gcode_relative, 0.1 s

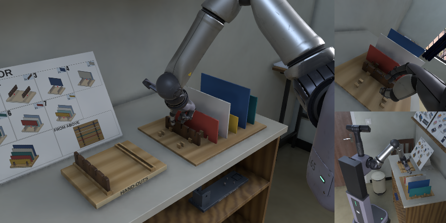R 375 -397 88, 24 -25 -94, -73 -69 0, 21, tips 13 22 104, 20 56 105, 5 57 105, -8 33 56. Base. Camera 365 437 524, 5 -90 -44, -100 -5 0

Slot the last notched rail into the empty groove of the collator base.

G91 G1 X-5.1 Y-6.5 Z-3.0 A0.0 B0.0 C0.0 S21.7
